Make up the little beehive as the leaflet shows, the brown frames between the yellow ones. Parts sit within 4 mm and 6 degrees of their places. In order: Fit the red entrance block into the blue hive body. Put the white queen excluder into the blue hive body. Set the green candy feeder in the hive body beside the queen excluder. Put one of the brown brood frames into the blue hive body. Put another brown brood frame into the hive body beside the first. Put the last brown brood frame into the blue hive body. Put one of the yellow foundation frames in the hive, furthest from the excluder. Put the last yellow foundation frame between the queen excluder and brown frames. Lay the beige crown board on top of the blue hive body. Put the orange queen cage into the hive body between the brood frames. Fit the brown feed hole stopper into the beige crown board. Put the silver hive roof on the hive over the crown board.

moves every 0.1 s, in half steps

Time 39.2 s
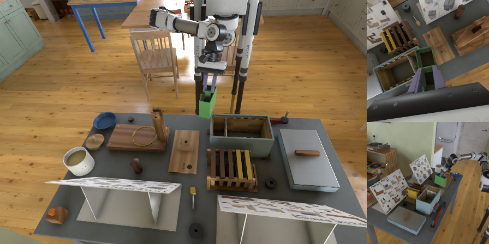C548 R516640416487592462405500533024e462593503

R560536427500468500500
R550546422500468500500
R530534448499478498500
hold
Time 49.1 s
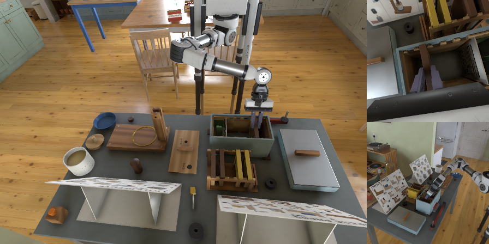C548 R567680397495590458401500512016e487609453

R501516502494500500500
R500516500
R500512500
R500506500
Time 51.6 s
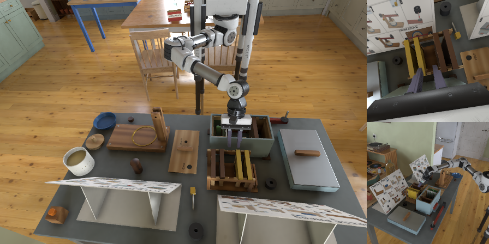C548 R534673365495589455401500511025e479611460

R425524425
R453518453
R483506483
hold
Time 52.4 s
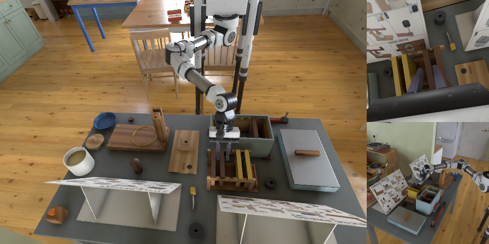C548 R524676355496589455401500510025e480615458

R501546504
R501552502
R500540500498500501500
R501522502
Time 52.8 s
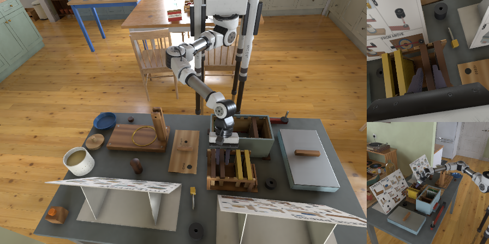C548 R524686355495589455401500510025e480619458

hold
R500500500
R499500498500500500475
hold
R500500500
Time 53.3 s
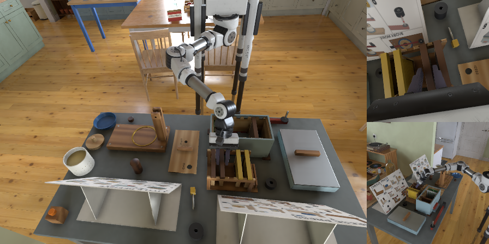C548 R524686355495589454401500510025e480620458

hold
hold
hold
hold
hold
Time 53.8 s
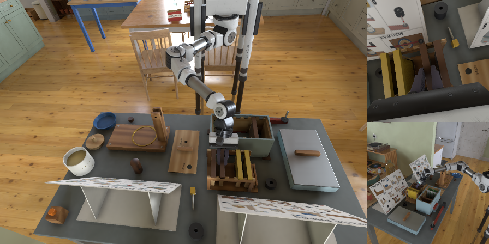C548 R524686355495589454401500510016e480620458

R500456500
R500412500
R501386502
R501388502
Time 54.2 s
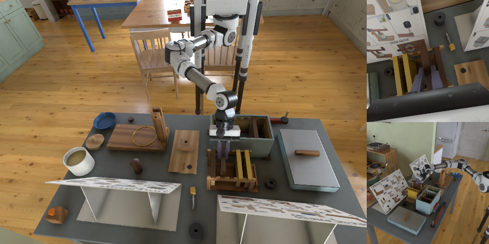C548 R524671355495589454401500510016e480613459

R502390499
R506396504
R527422533
R549452563
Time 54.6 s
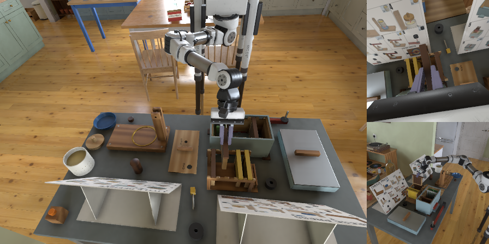C548 R526651358495589454401500510016e481602461

R561472580501502502500
R565480583
R567490584
R566500586
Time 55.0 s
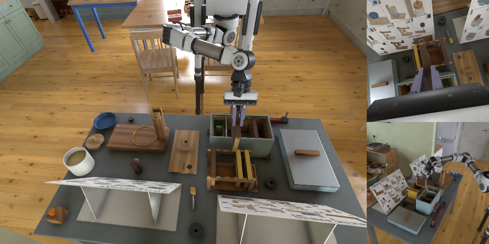C548 R539646374494589454401499511016e480595465

R566508586e494512500
R565514585500502500500e497520492
R567522582
R562524575
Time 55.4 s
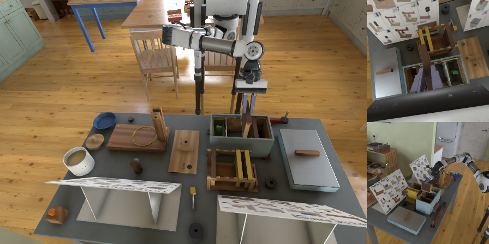C548 R553648392494589454401499512016e480596465

R540516549
R513508519
hold
hold
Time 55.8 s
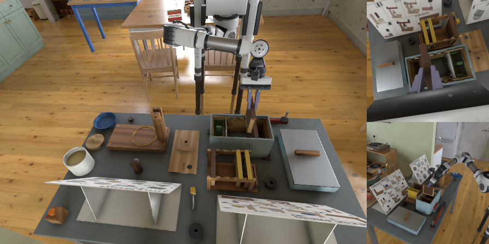C548 R558651398494589454401499512016e481595464

R501520497
R501544497501500497500
R499570498503500497500
R498586501504500499500
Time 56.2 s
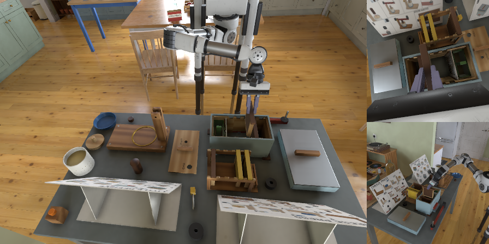C548 R558659398495589455401500512016e480600463

R501596502506500500500
R501592502506500500500
R501566502
R501536502
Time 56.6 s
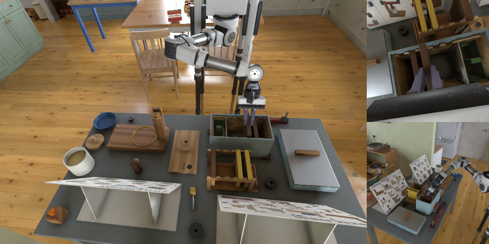C548 R558677398495591459401500512016e481608459

R500514500
R499506496
R499508496498500501500
R500512500496500500500
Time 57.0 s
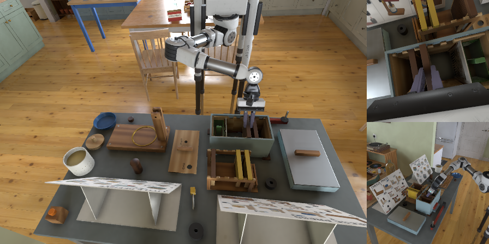C548 R558679398495591458401500512016e481610459

R500516500494500500500
R500516500
R500514500496500501500
R500512500
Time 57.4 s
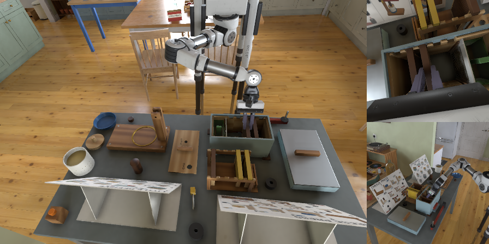C548 R558683398494589455401500512016e480612459

hold
hold
R500504500502500499510
R500502500502500499506
hold
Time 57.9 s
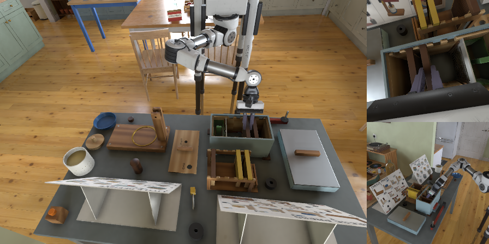C548 R558683398494589455401500512018e480612459

hold
hold
hold
hold
hold
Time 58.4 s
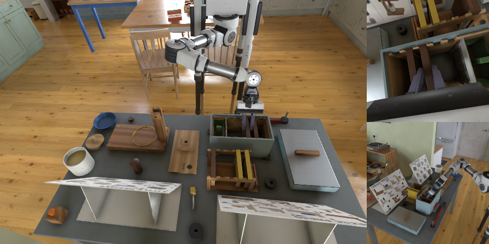C548 R558683398494589455401500512022e480612459

R500452500
R496414495
R467430468
R436474436500498500503
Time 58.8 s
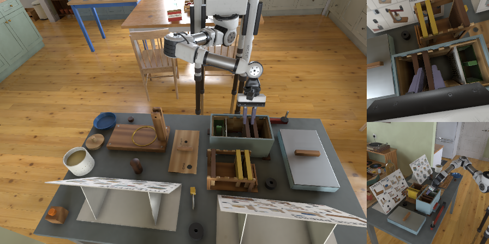C548 R556671395494589455401500512022e479606461

R417498420
R416502418
R417500420
R417502420
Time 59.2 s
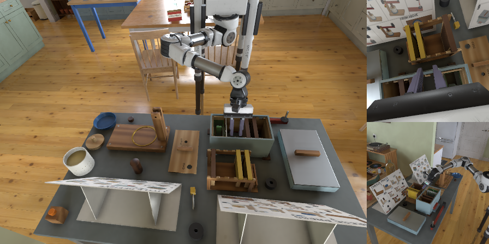C548 R539671379495589455401500511025e475609465

R416508418
R416512418
R419518419498498501500
R426524427
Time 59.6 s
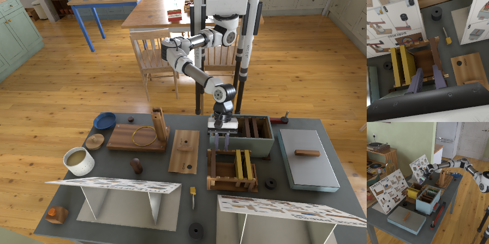C548 R521674362495589455401500511025e476614464

R453518453
R483508483
hold
hold
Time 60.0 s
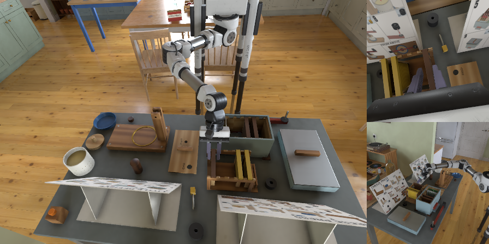C548 R515676356495589455401500510025e476616462

hold
R502524499
R502546499
R502552499
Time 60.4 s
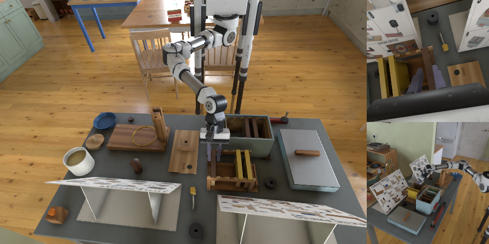C548 R515681356495589455401500511025e476618462

R499540498
R500522500
hold
hold
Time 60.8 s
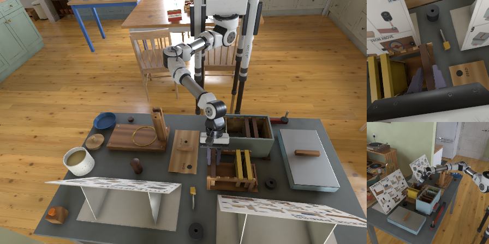C548 R515686356495589455401500511025e477621462

R500500500500500500475
hold
hold
hold
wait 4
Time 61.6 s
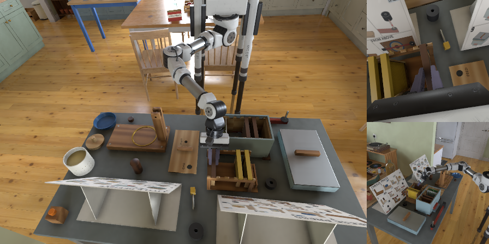C548 R515686356495589454401500511016e477621462

R500454500
R500410500
R500386500
R501390502
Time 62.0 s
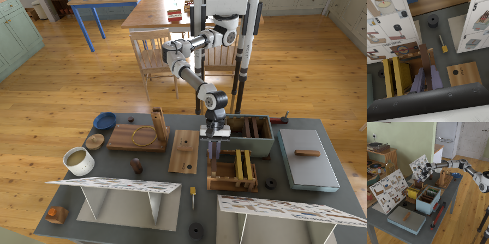C548 R515671356495589454401500511016e477614462

R500390500
R504394505
R527420533
R549452563
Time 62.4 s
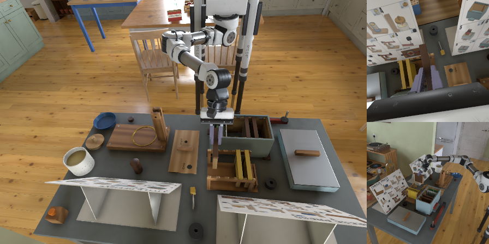C548 R517651358495589455401500511016e477603464

R562474581
R565482585
R567490584502502499500
R567498584
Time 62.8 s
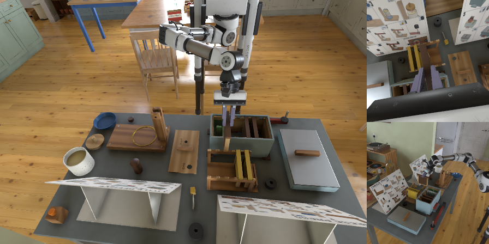C548 R531646375495589454401500511016e475597471

R568506586
R566514586500500500500
R565522585e497518492
R561526578e498532484
